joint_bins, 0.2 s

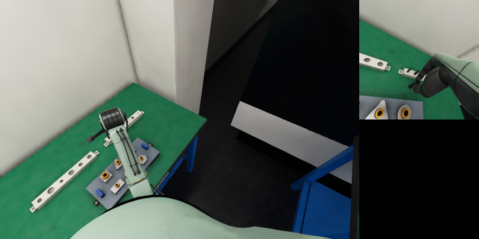R joints -4 18 111 4 -92 -6, 650 76 145, 1 0 -100, 98 21 1, 3, tips 19 38 149, 22 69 151, 8 52 81, -13 50 71. Torso joints 664. Base. Camera 100 -31 819, 58 -26 -77, -41 -91 0

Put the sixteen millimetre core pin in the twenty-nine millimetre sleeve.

117 112 152 127 121 130 0 128 128 128 128 128 128 128 128 128 128 128 128 128 128 128 128
